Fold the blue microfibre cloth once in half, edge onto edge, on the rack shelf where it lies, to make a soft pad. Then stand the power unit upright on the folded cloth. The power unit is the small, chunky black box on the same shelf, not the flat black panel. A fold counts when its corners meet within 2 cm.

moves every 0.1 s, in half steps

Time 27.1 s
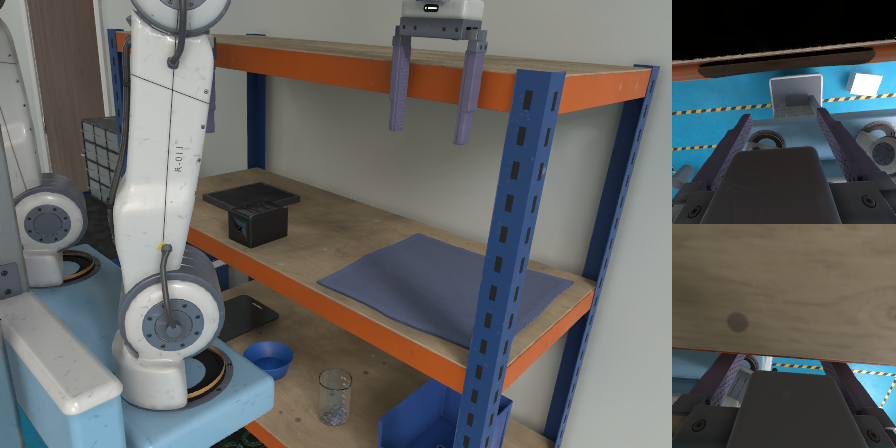C521 R529532401500600500572500430080e464495381 L444546468500600500572500431080e379496437

hold
R493500494502500499500
R486502484505500495500
R476504473511500490500
R473504468511500489500
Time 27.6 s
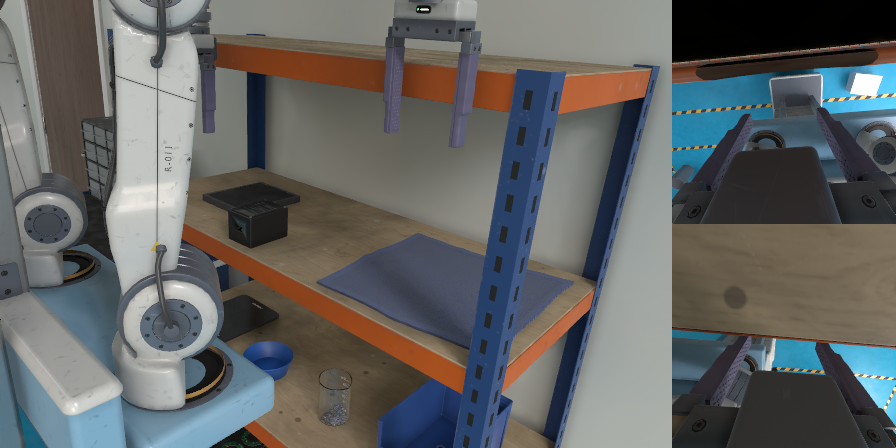C521 R527532399503600503572500430080e460494379 L444546468500600500572500431080e379496437

R478504473511500490500
R486502484
hold
R499500498
hold
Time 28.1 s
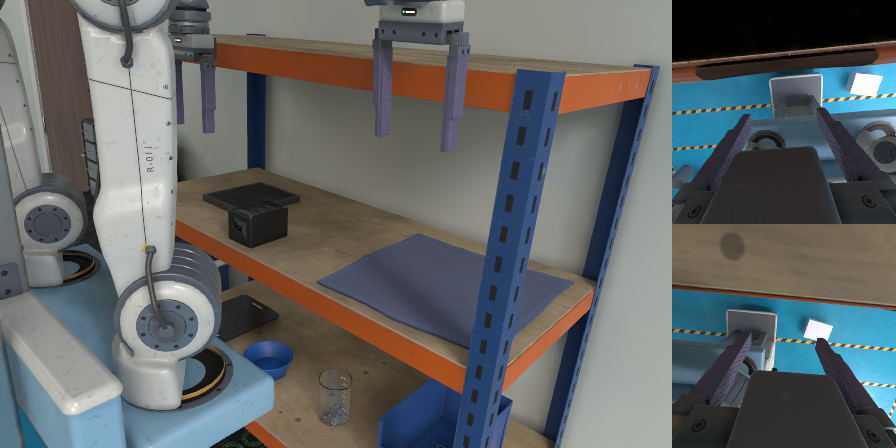C521 R525532396507600507572500430080e453495378 L444546468500600500572500431080e379496437

hold
hold
R500508500e500508500 L500508500e500508500
R500520500e500520500 L500520500e500520500
R500538500e500536500 L500538500e500536500
R500552500e498548499 L500552500e498548499
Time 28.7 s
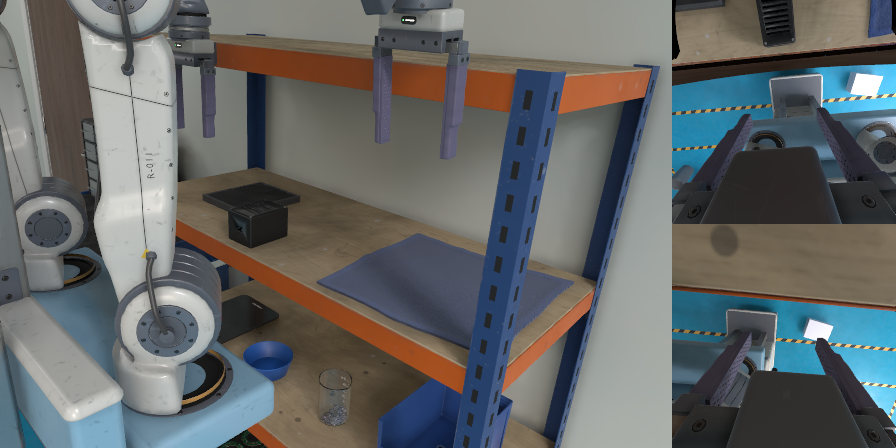C521 R525535396506600507572500430080e453497378 L444548468500600500572500431080e379498437

R500564500e496554499 L500564500e498554499
R500564500e496556499 L500564500e498556499
R500560500e498556499 L500560500e498556499
R500556500e498556499 L500556500e500556500
R500554500e500556500 L500554500e500556500
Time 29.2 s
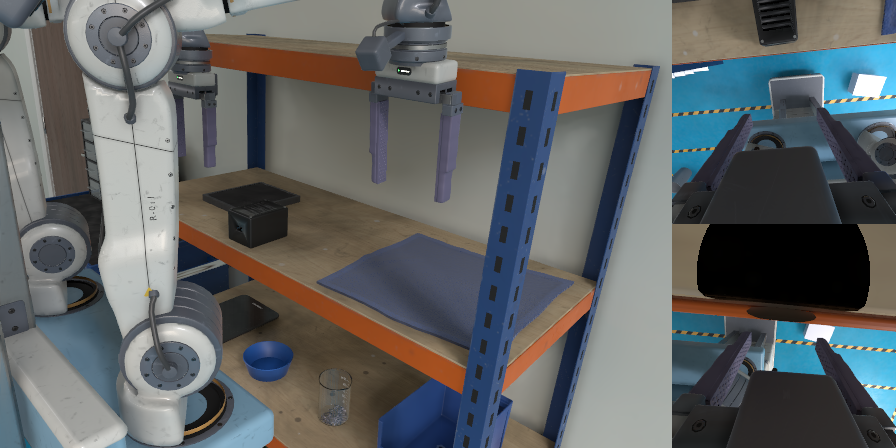C521 R525548396506600507572500430080e453508378 L444561468500600500572500431080e379509437

R500554500e500556500 L500554500e500556500
R500554500e500556500 L500554500e500556500
R500554500e500556500 L500554500e500556500
R500554500e500556500 L500554500e500556500
R500556500e500556500 L500556500e500556500
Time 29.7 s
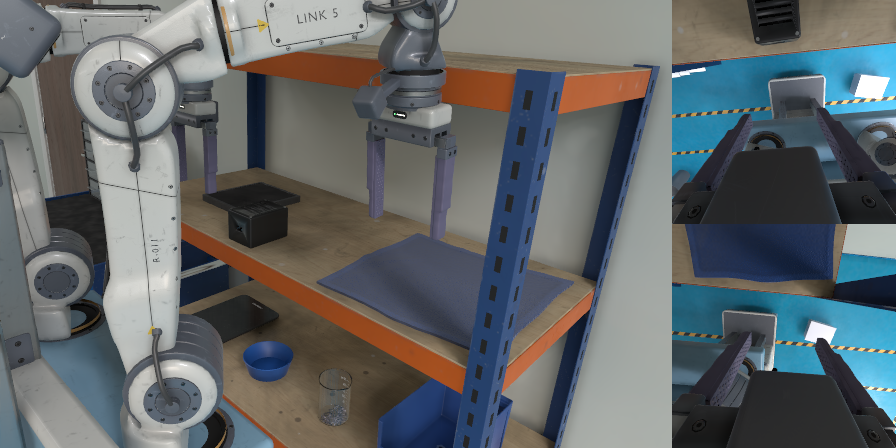C521 R525559396507600507572500430080e453520378 L444572468500600500572500431080e379521437

R500556500e500556500 L500556500e500556500
R500548500e502556501 L500548500e502556501
R500536500e504550501 L500536500e502550501
hold
hold
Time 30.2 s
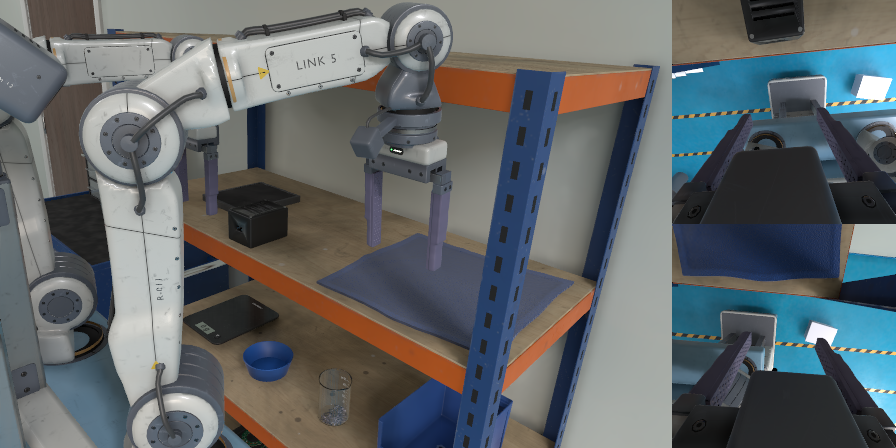C521 R525568396507600507572500430080e453530378 L444581468500600500572500431080e379531437

hold
hold
R501504502501500498460 L504502499501500498460
R516520510506502493460 L531506494506500493460
R536542522512504487460 L565510490514500487460
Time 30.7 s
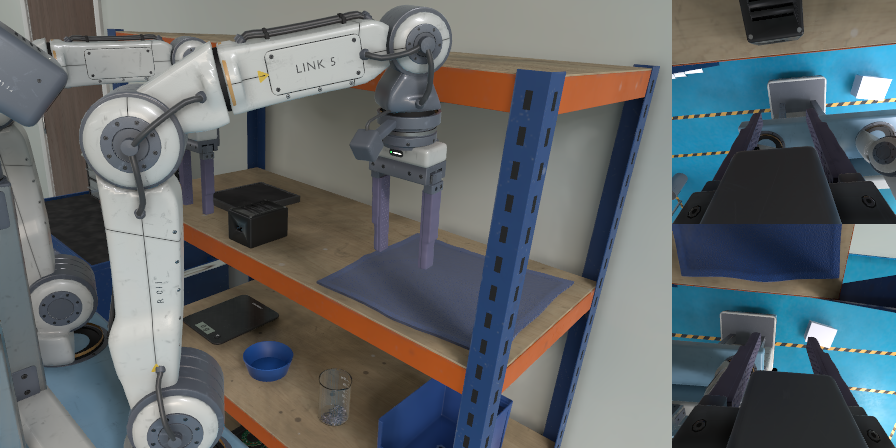C521 R525569396508599508572500430042e453530378 L445582468501600501572500431040e379531437

R559564536520506480482 L603516488522498481484
R574576547526508474500 L627520491528498474500
R584578558529510470500 L640522496531498469500
R588576565532510467500 L644524503534498468500
R594570575530512467500 L645524514534496466500
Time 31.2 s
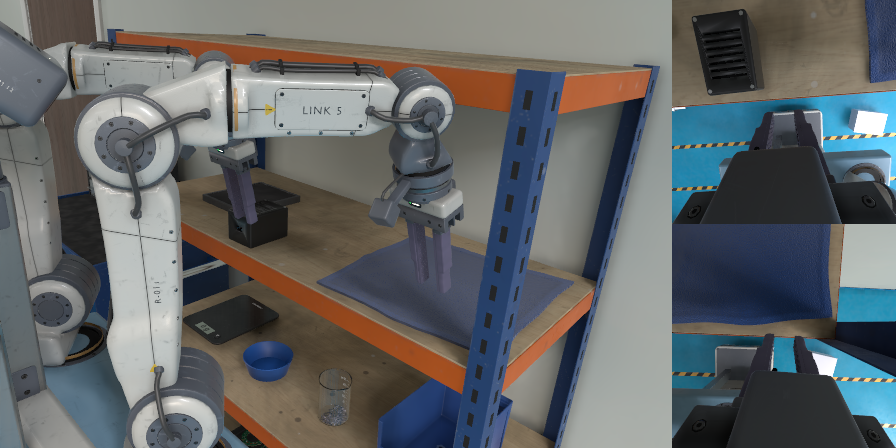C521 R540583406525594523568500427024e452530378 L469585467517597519573501432024e386530442

R597562580530512467500 L647522525536496466500
R601552585527514468500 L645520537534496466500
R605542588525512469500 L643518547534496468500
R606532591522512471500 L639516554531496471500
R608526591519512474500 L637516560528496474500
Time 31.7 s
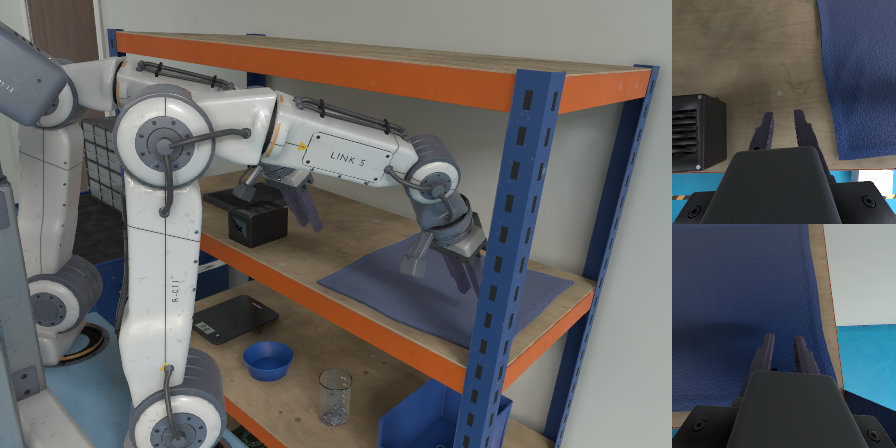C521 R560594423546581536562500421024e461530380 L498590474536584542575500434024e402531444

R609518589516510477500 L634514563525496478500
R611512588513510481500 L633512567522496481500
R612506586512508485500 L631510568519498484500
R612504584510508486500 L630510570516498488500
R613502580507506489500 L628512572511498490500
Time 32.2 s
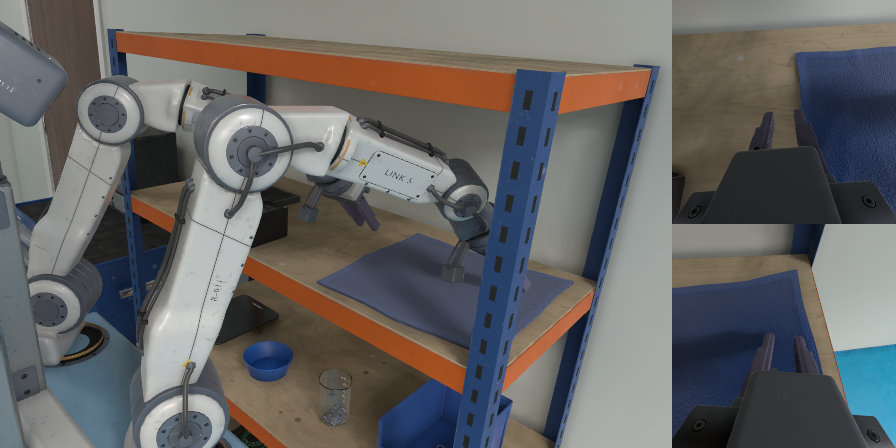C521 R583597440558571540556500417024e480533388 L525592486545572554577500436024e424537446

R612502578504504493500 L626514571508500492500
R609504571503504497500 L624518571505500495500
R602508567 L617524567
R585512554 L598530559
R564516538501502498500 L572534546
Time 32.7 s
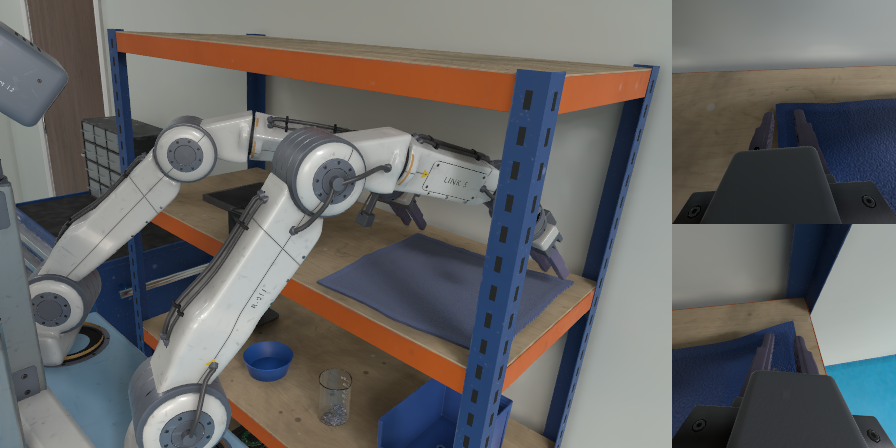C521 R604598455561569539554500416024e499544398 L550596500546569556577500436024e448552452

R536512520 L542524530
hold
hold
hold
hold
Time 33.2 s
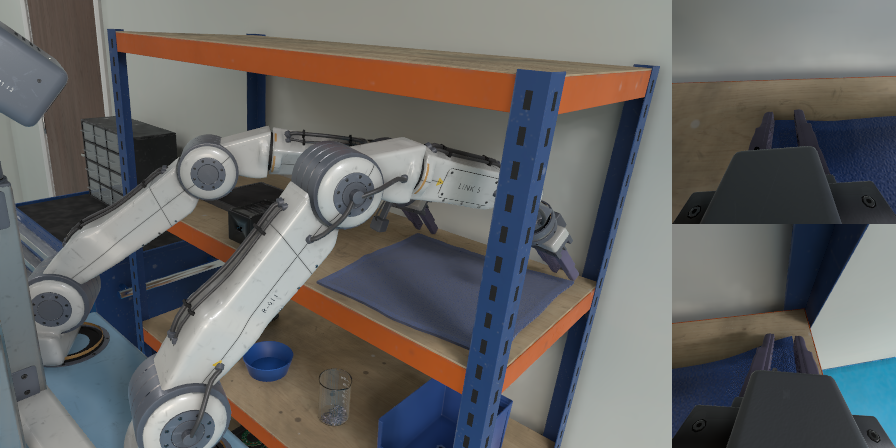C521 R609599457562568539553500415024e504547401 L555599504547568556577500436024e453558454

R499508502 L500510500
R499516504 L500518500
R501524504 L500526500
R499526502 L500524500
R500518500 L500518500
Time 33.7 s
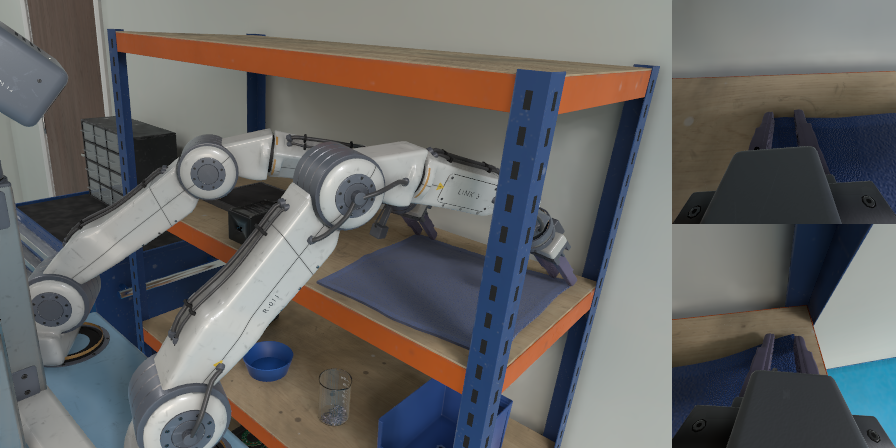C521 R609603458562568539553500415024e504548401 L555603504547568557577500436024e453558454

hold
hold
hold
hold
R498510501499500502490 L502508499499500502490
R497510505499500502490 L505508497499500502490
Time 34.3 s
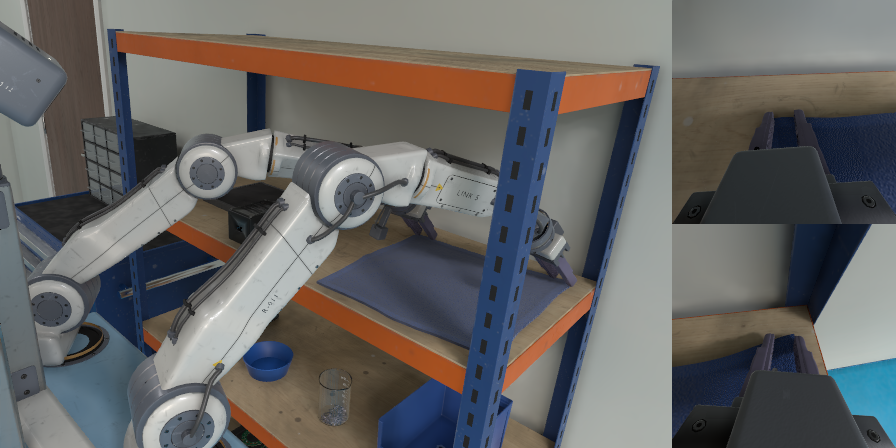C521 R609603458563567539553500415017e504547401 L555603504547567557577500436017e453558454

R496510507499500502491 L505508495498500501491
R495510509498500501493 L508508494498500501493
R494508509497500503495 L508508494
R494508509 L508508494499500502495
hold
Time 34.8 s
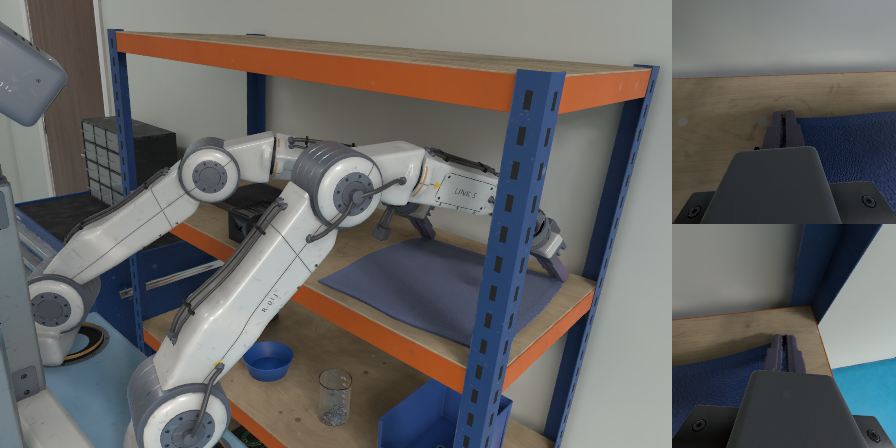C521 R608603459563567539553500415004e503547402 L556603503547568556577500436003e454559454

R497508505499500502500
hold
hold
hold
hold
R494484492502504499500 L494484492500500500500
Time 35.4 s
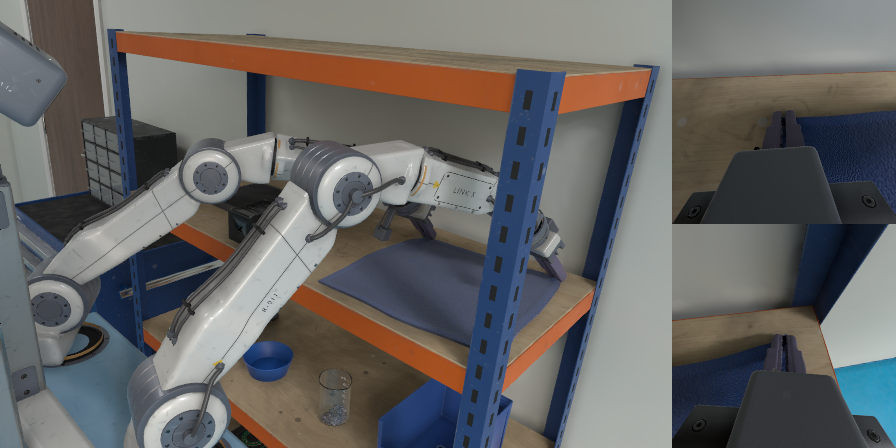C521 R608603460563567539553500415004e503547402 L557603502547568557577500436003e454560454

R486460484503508497500 L486458482502502499500
R475430470506514491500 L473430468505504495500
R465410460508518486500 L463410459508504492500
R458410449509520484500 L454412448508506492500
R452418441507520483500 L448418440508506492500
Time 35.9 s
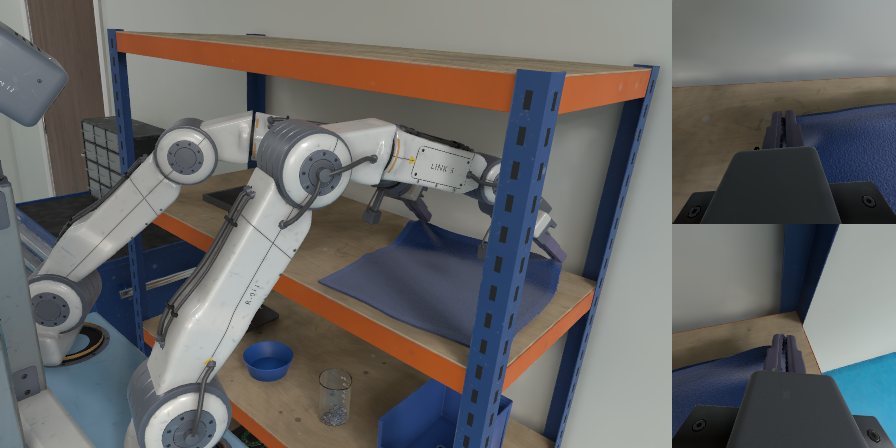C521 R602589453571561535544500410004e494540397 L551589495552563558575500434003e446551450

R445430434506518485500 L440430432508506494500
R441442428506518487500 L437440427507504496500
R436456423505520491500 L432456422505504497500
R434468422502520494500 L430468421502504499500
R435482425501520498500 L430482423500506500500
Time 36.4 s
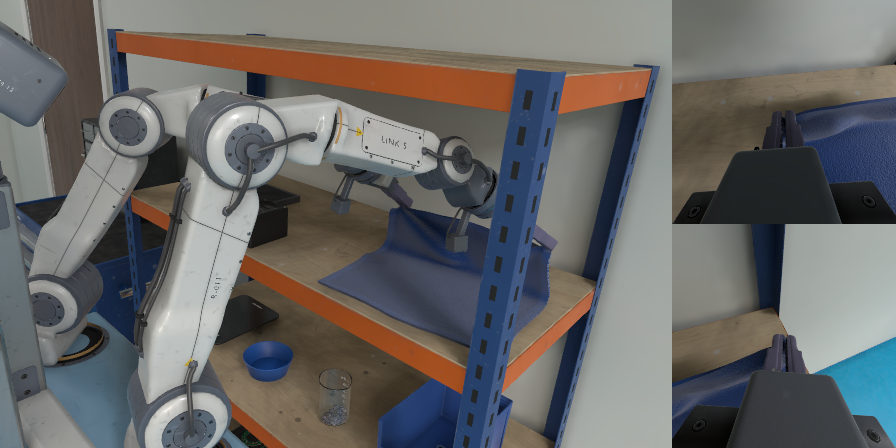C521 R591579439580554528533500406004e476533388 L539579481555559559573500431003e430540443

R442492431499516502500 L436492429
R462498450499512502500 L455500451
L476502473
R494502490
hold
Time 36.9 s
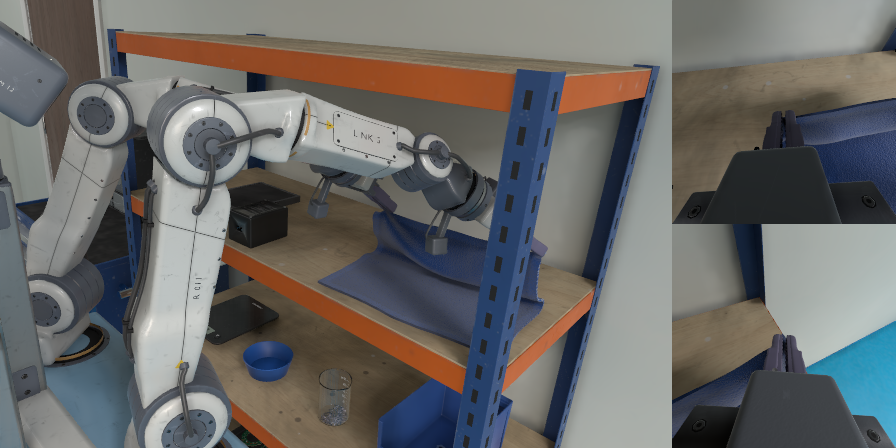C521 R583578430581554521526500403004e467531383 L530578472556560557571500430003e421536441

R498500499
hold
hold
hold
hold
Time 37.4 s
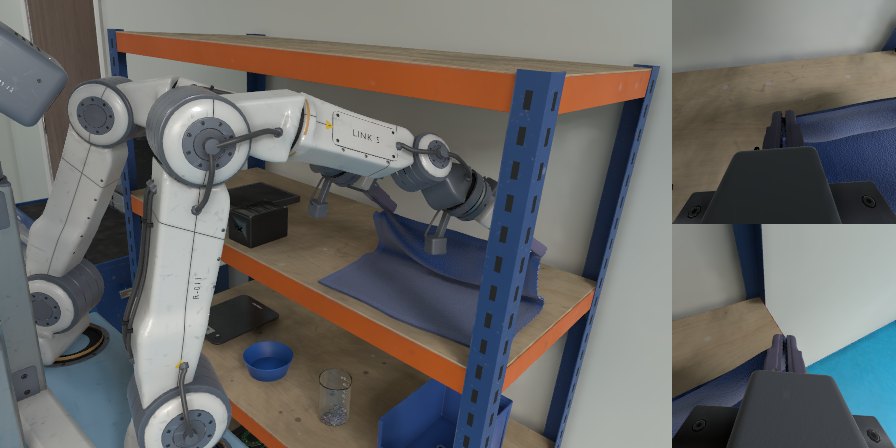C521 R583578430581554521525500403004e467531383 L530578472556560557571500430003e421536441

hold
hold
hold
hold
R481510478499506504500 L481508476499502502500
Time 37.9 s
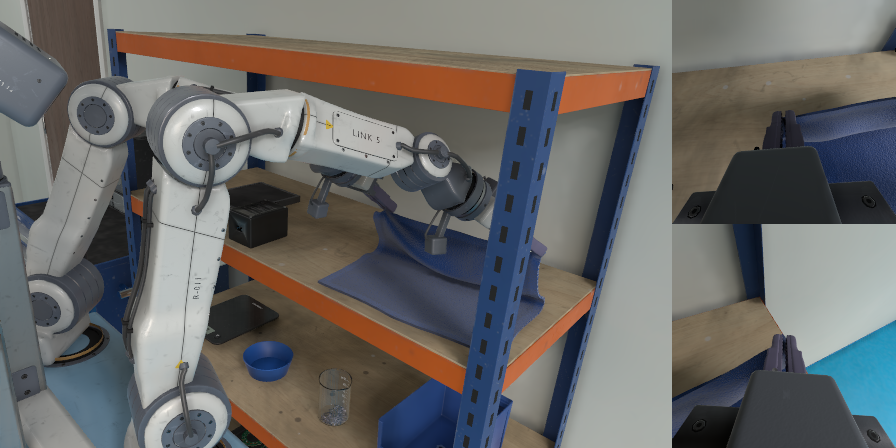C521 R583578430581554521525500403004e467531383 L530578472556560557571500430003e421536441

R462520455498512508500 L461518454497504503500
R445536434496516514500 L441536433497506505500
R439550428497518518500 L435552427494506507500
R442570431497520520500 L438572430492504508500
R447582436497518520500 L443582435491504510500
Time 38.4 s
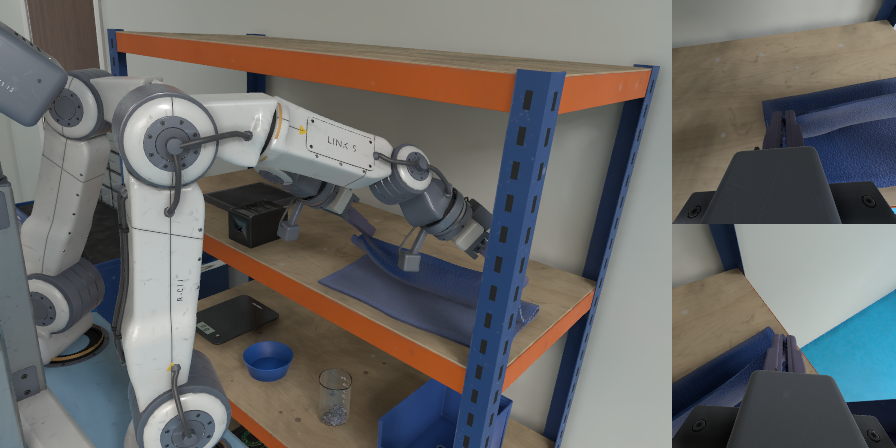C521 R573585419578562513516500401004e459530379 L520585460556563554569500428003e413533439

R458584449498516516500 L454584448491504510500
R469578461499512512500 L465576460492504508500
R481552476498508508500 L480552476
R491528487 L489528489
R497510497499502502500
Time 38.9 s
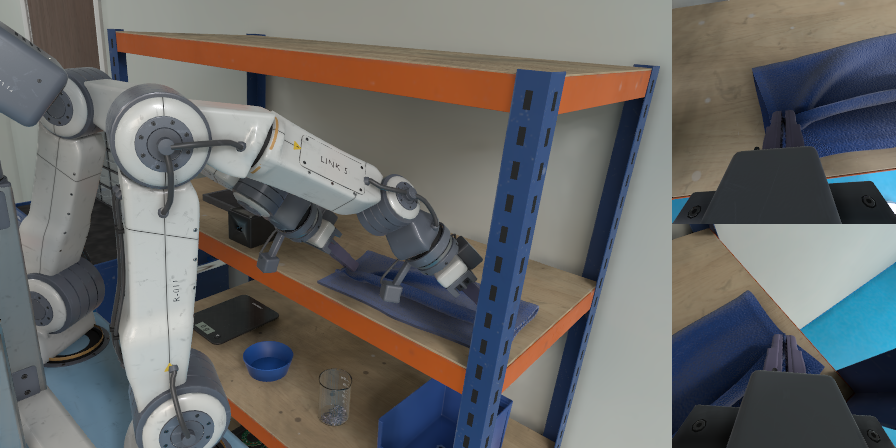C521 R567599411573568506508500400004e458530379 L513599453554568550568500427003e411533438

L498502499499500502500
L500500500
hold
hold
R500498494 L497500503500500500521
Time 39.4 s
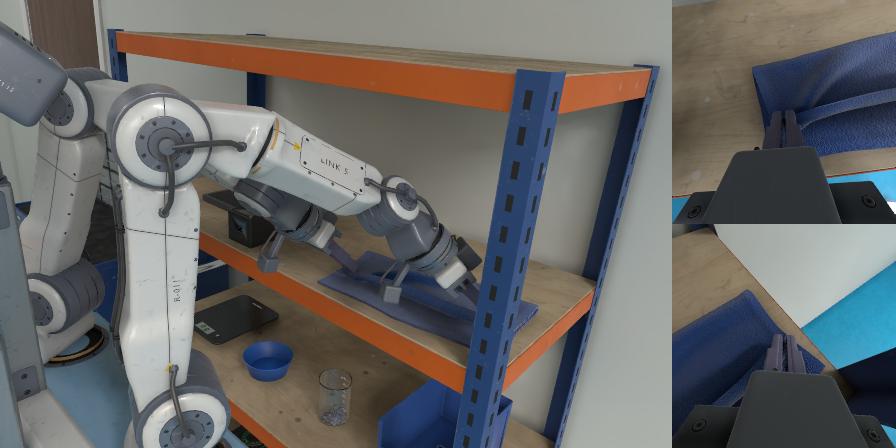C521 R567599411573568505507500400004e458530379 L513599452554568550568500427003e411533438

R499498489500500500520 L493500504
R501498488500502500500 L486498505
R502500492500504500500 L482496499
R502500494500506500500 L474494489
R493498494500506500500 L469490477
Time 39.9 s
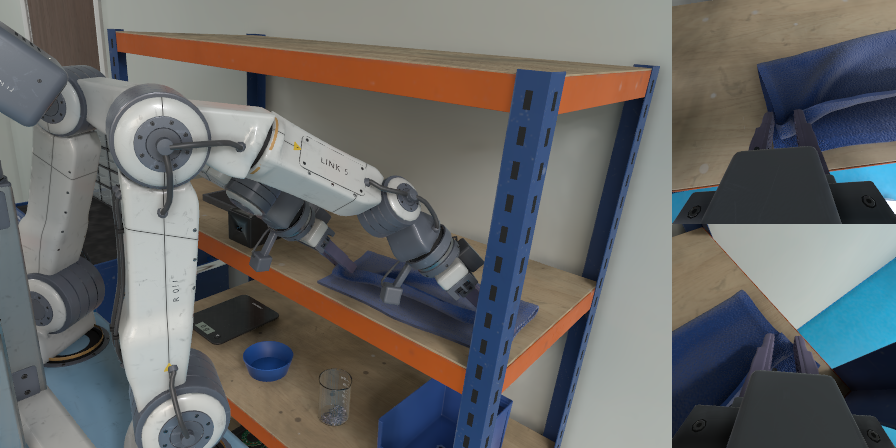C521 R567599409573568504505500400024e458530379 L510598452554568550568500427024e409532439

R479494494 L463480467
R464490495499502502500 L462468465
R451480497 L468456465
R447470496499500504500 L477448469
R451454499 L487458480
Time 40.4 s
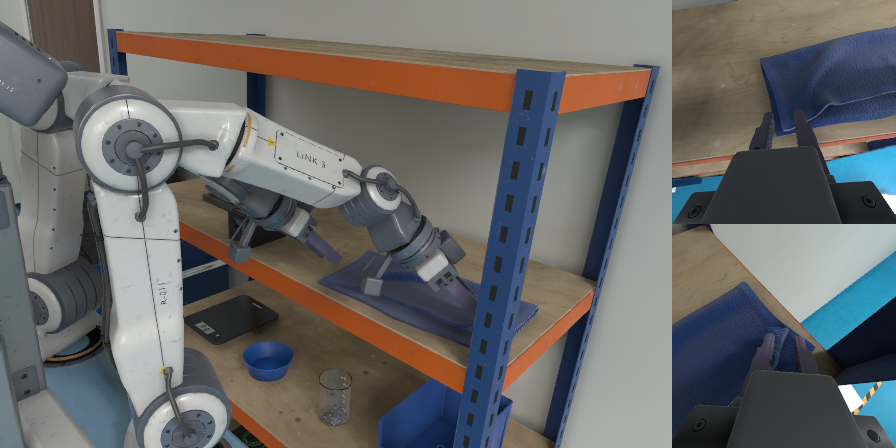C521 R559595408573569503504500400024e451531375 L504591445554568550568500426024e403531439

R459448499
R473458501
hold
R496492501
hold
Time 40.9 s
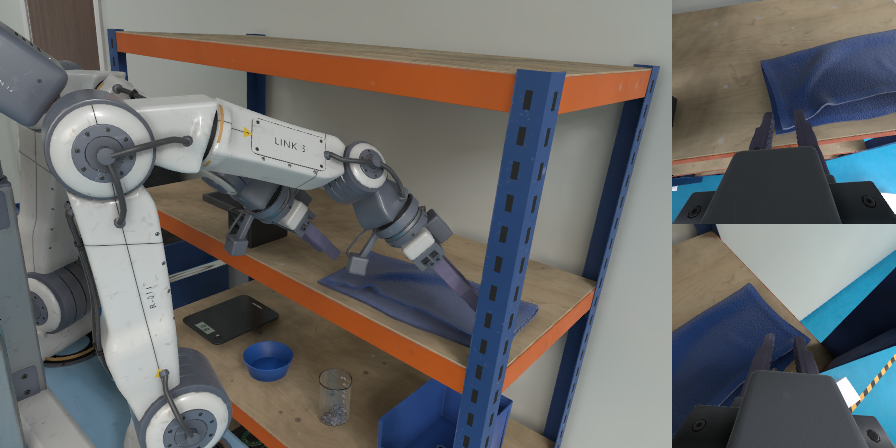C521 R555589408572569503504500400024e446531372 L503589445554568550568500427024e402531439

hold
hold
L515522500500500500489
L527544501
L535562501
L533562501
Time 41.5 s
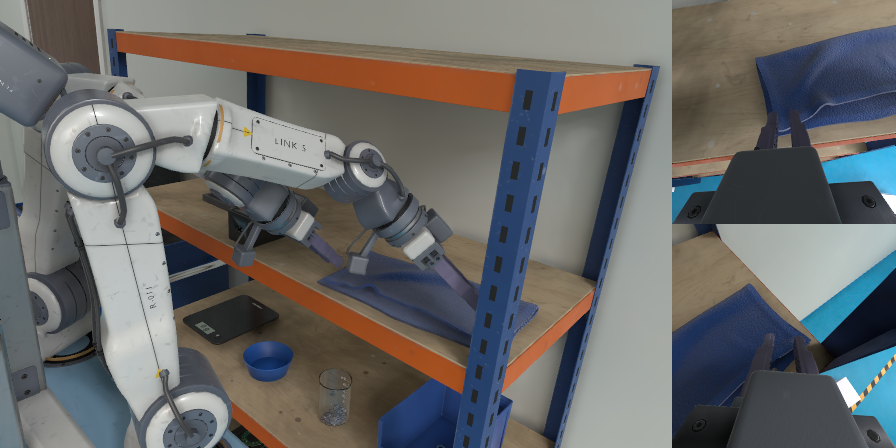C521 R555589409572569503504500400024e446531372 L506594445554568550568500427013e406532438

L521550499
L508536500
L497520503
L490508506
L486502507
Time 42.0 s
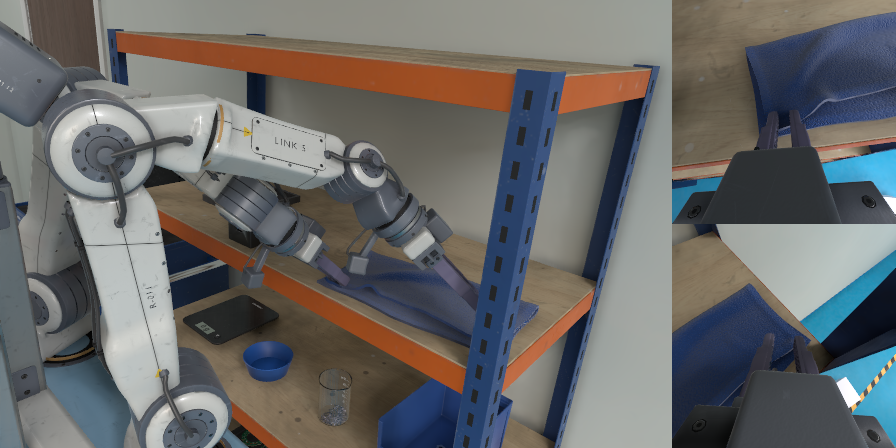C521 R555589409572569503504500400024e446531372 L509601445554568550568500427013e409532437

L483498508
L486486507
L488472505
L481452501
L474440497
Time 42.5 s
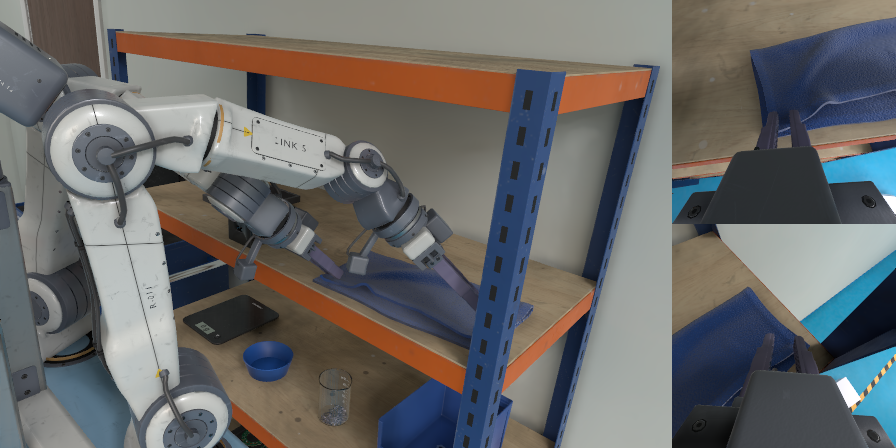C521 R555589409572569503504500400024e446531372 L506598446554568550568500427013e406531438

L476450496
hold
hold
L500498500
L500498500
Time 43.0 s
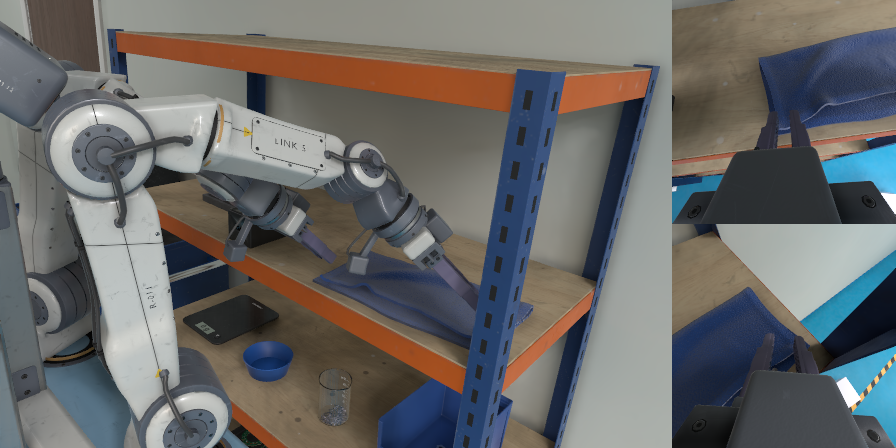C521 R555589409572569503504500400024e446531372 L503592446554568550568500426013e402531439

hold
R492500514500500500540 L486502498502498499540
R478500544500500500540 L460508493503496495540
R459498576499500502540 L429516487508494492540
R441496602499498502527 L403520484511492489527
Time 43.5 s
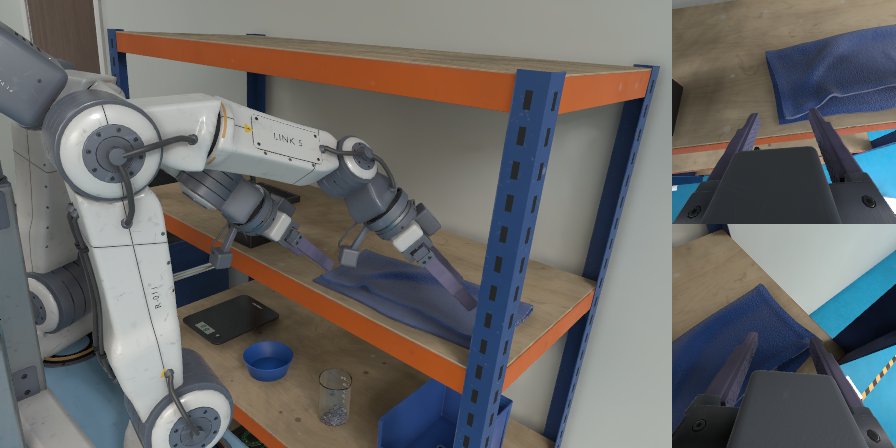C521 R552589414572569503504500400064e447531371 L498593445554566552569500428061e398530440

R430492616501496502500 L386524484514490487500
R420488619501492502500 L378526486514488487500
R412482619501490502500 L375526487514488487500
R405480613499486502500 L376524490514488487500
R398476609499482502500 L386522492513490489500
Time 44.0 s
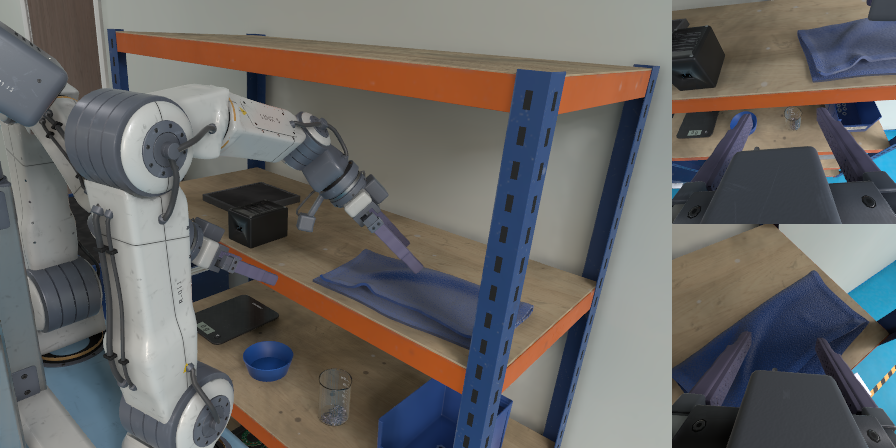C521 R534586440571570507510500400080e454531371 L471598442556554563575500433080e388530446

R393474604499478502500 L404518495511490490500
R391472599499474502500 L432512498
R386472594499470502500 L461506500
R381472588500468500500
R378474585502466501500 L494502498502498501500
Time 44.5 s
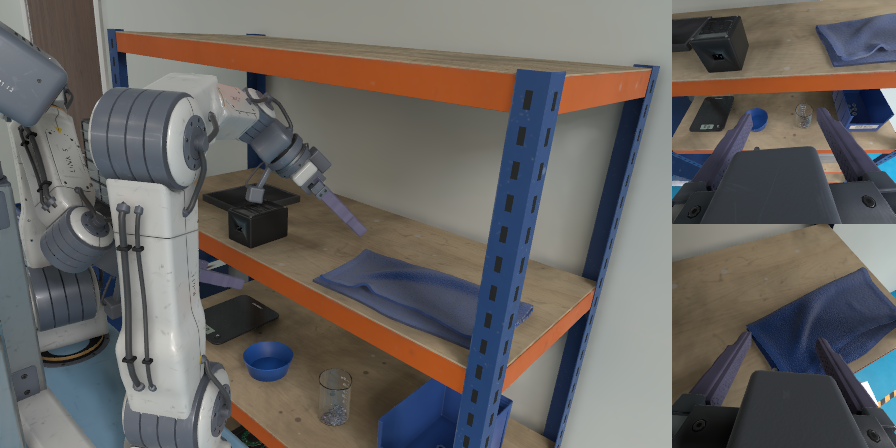C521 R511580460568571520528499404080e458530374 L460600441556550567577500436080e387531450

R374478582502462501500
R371484579502460501500
R368492576500458500500
R364500573500456500500
R367512572500454500500
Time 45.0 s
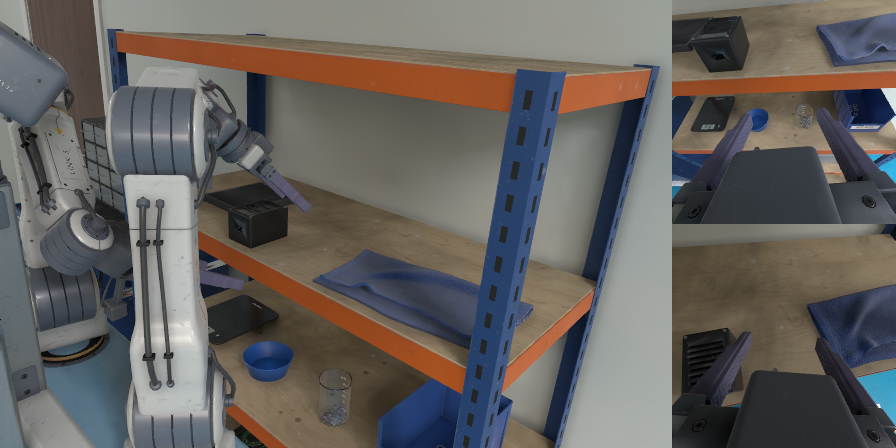C521 R487578474561570536551500414080e458530378 L460600441555549567577500436080e388530449

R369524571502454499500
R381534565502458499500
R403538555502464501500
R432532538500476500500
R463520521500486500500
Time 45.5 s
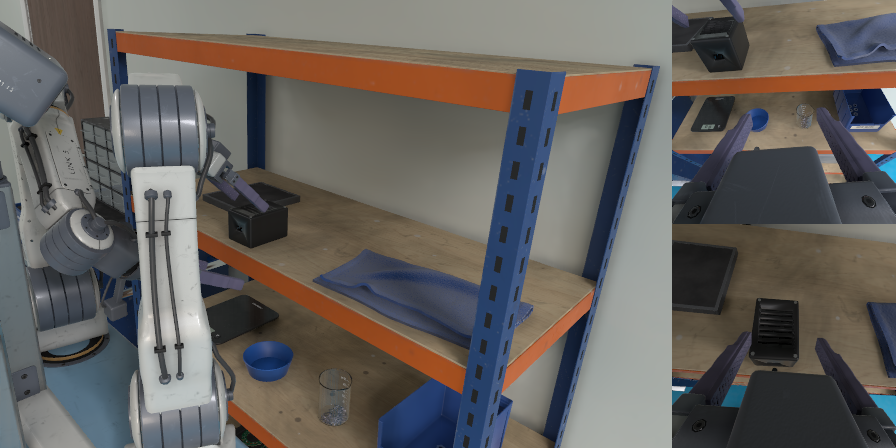C521 R464584487549569552573500432080e457530384 L460600441555549567577500436080e388530449

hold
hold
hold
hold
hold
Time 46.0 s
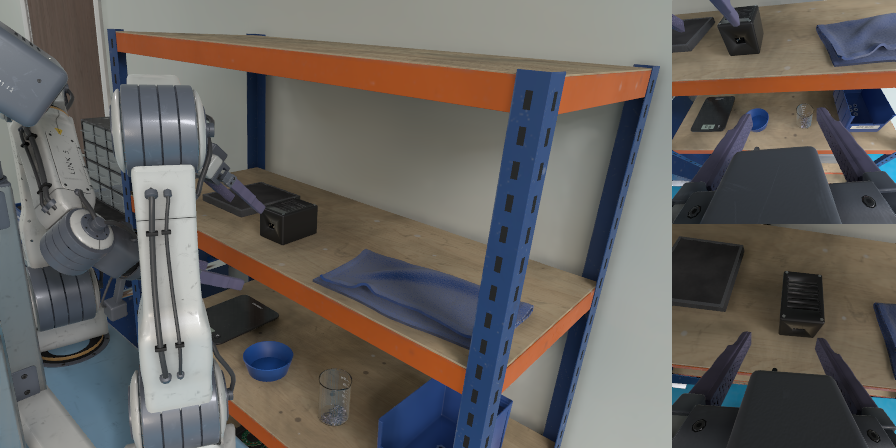C521 R463585488548569553574500433080e456530385 L460600441555549567577500436080e388530449

hold
R518488503
R539480510499502502500
R561482519
R570494525
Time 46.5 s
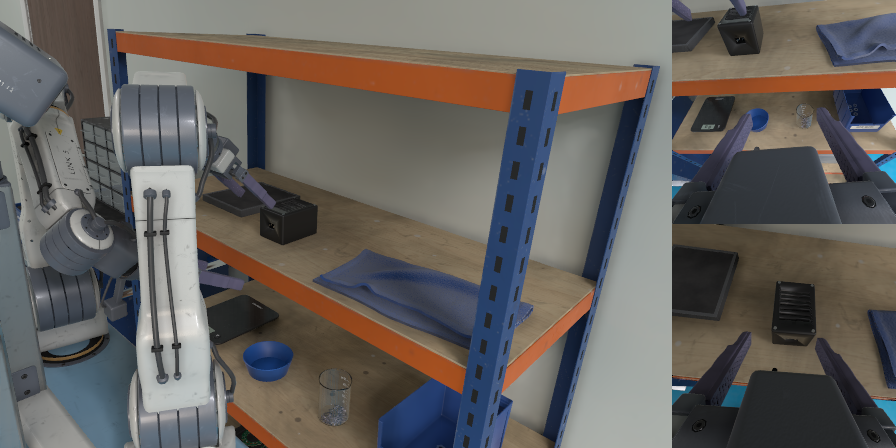C521 R469582490548570553574500432080e457530385 L460600441555549567577500436080e388530449

R565508528
R551516524
R531514517
hold
hold
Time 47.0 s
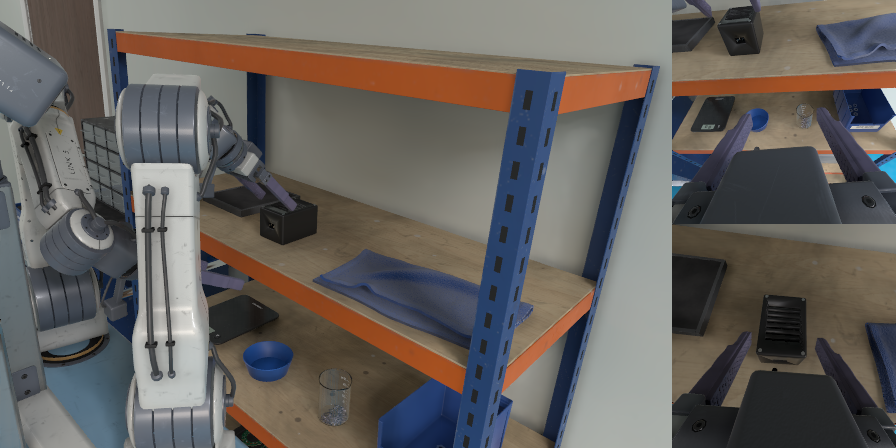C521 R477585493548570553574500432080e457531388 L460600441555549567577500436080e388530449

hold
hold
R512520516
R525540531
R538558543
R541562546
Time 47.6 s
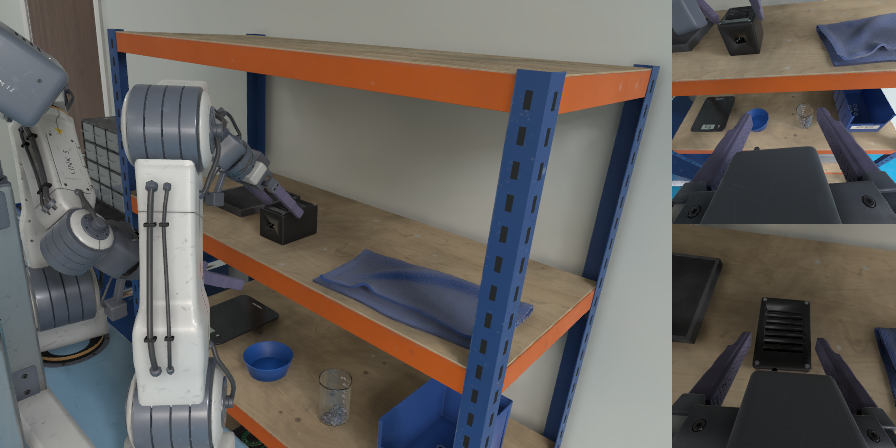C521 R481591498548570553574500432080e457531392 L460600441555549567577500436080e388530449

R540556544
R534548536
R522532525
hold
hold
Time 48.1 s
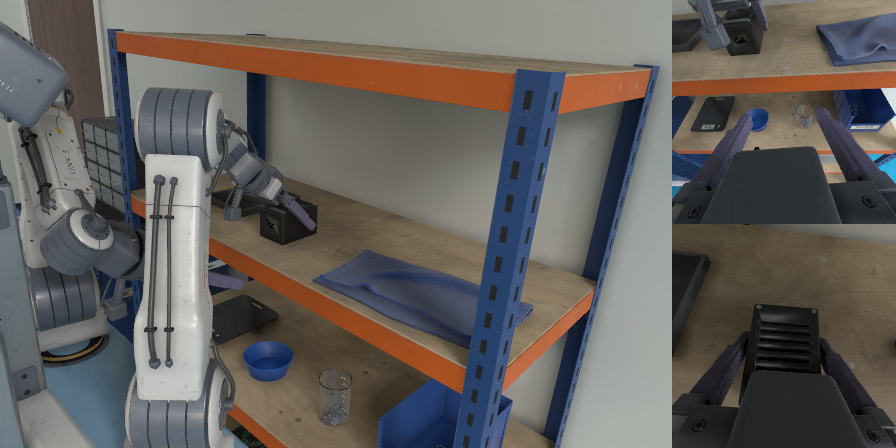C521 R487598504548570553574500432080e458533400 L460600441555549567577500436080e388530449

hold
hold
R500500500501500498460
R500500500501500498460
R500500500500500500460
R500500500500500500490
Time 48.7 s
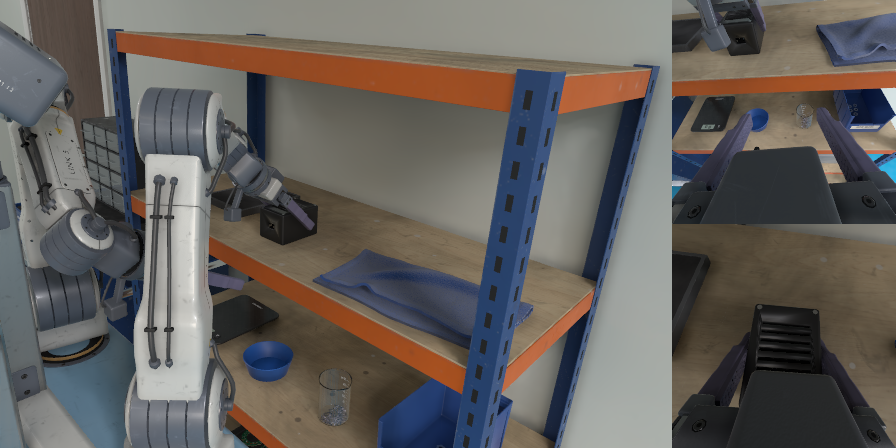C521 R487599504549570553574500432070e458533400 L460600441555549567577500436080e388530449

R500500500500500500490
R500500500500500500490
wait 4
R503472497
R509444490500502500500
R526424474500510500500
R539426457500516500500
R538448460
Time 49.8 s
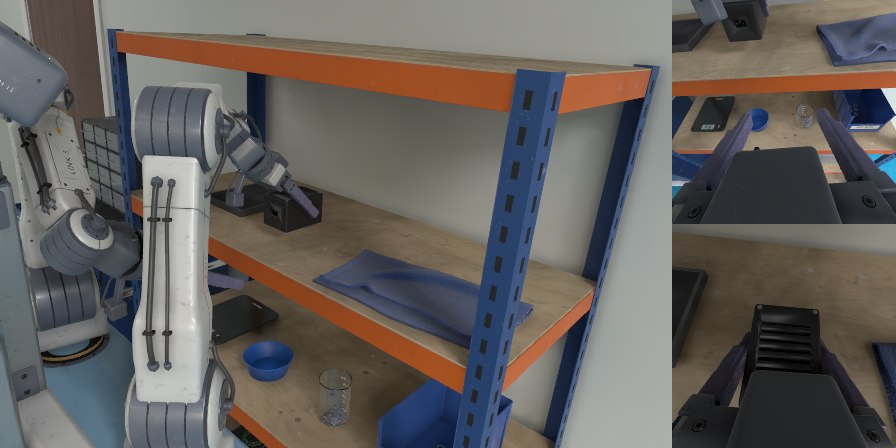C521 R490590501551570551571500430070e458532396 L460600441555549567577500436080e388530449

L500500500
R509488490500504500500
hold
hold
hold
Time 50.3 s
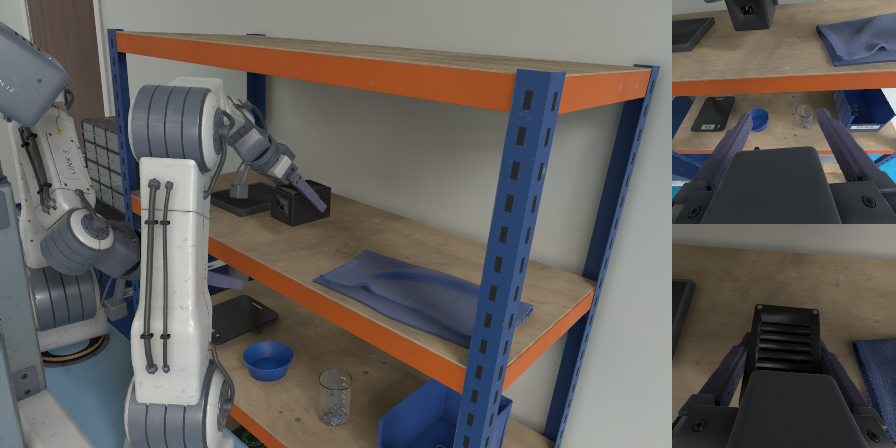C521 R493586498553570549568500427070e459532394 L460600441555549567577500436080e388530449

R517492482500506500500
R538488460500514500500
R564484432500524500500
R579486415500530500500
R590488404501534498500
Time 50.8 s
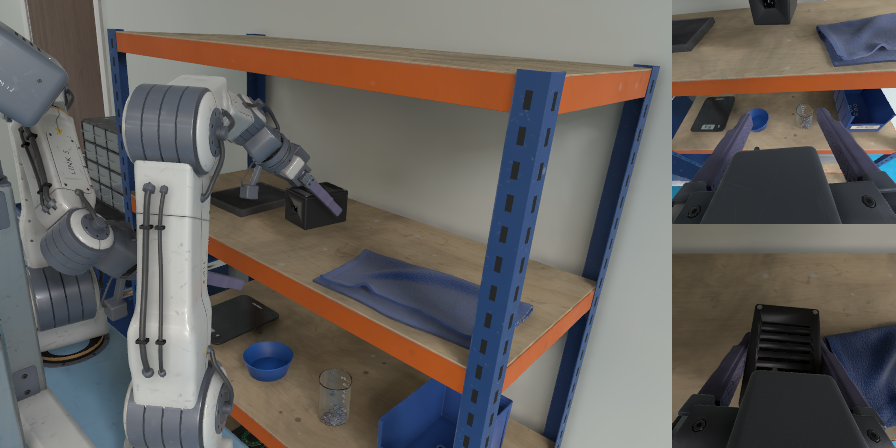C521 R501585489557570543560500420070e459531389 L460600441555549567577500436080e388530449

R593490399501536498500
R596492397501538498500
R596496397500538500500
R596500397500538500500
R594500397500538500500
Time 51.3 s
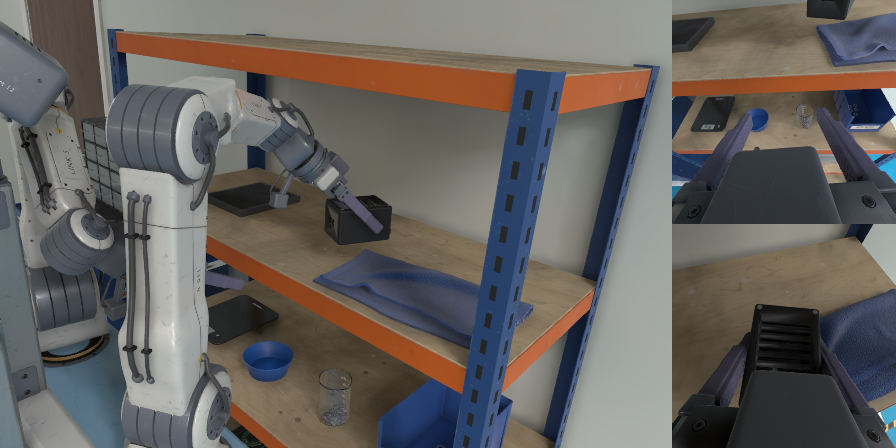C521 R523584467567569526535500406070e459530381 L460600441555549567577500436080e388530449

R594504397500538500500
R592506396500538500500
R592514398498538499500
R589522402498536499500
R574538418498530499500
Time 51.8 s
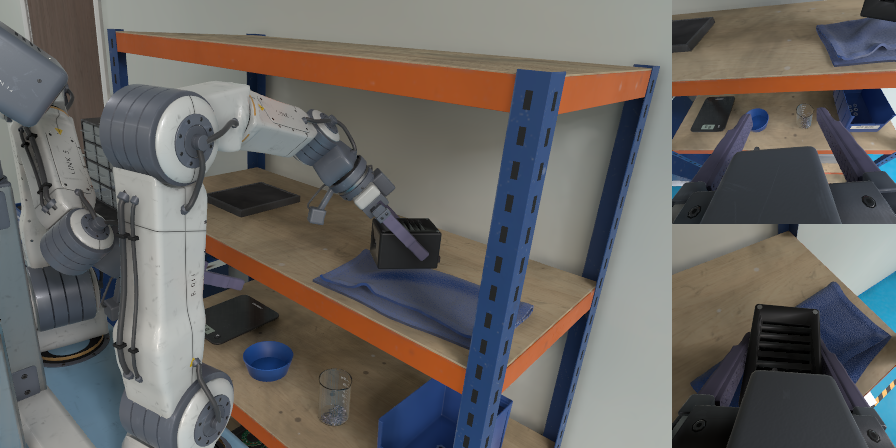C521 R542587446571570507510500400070e459530379 L460600441555549567577500436080e388530449

R556550436500522500500
R533552461500514500500
R515546481
R506530493
hold
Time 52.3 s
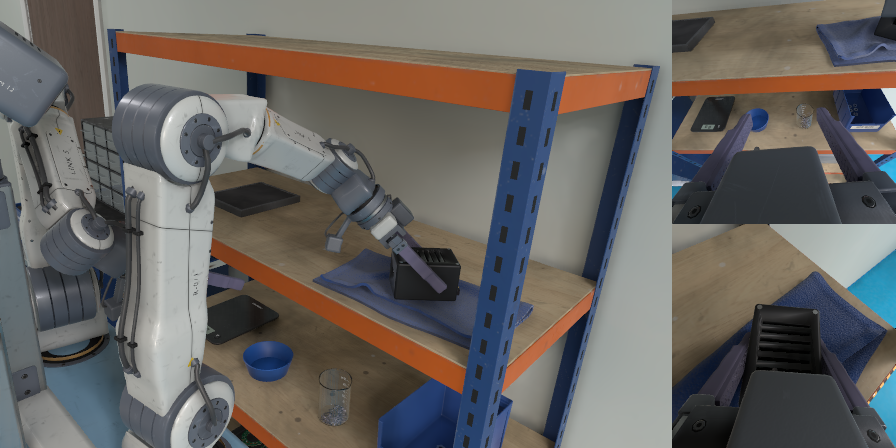C521 R548596439572570501502500400070e460530382 L460600441555549567577500436080e388530449

hold
hold
R500500500500500500510
hold
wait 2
R496500501
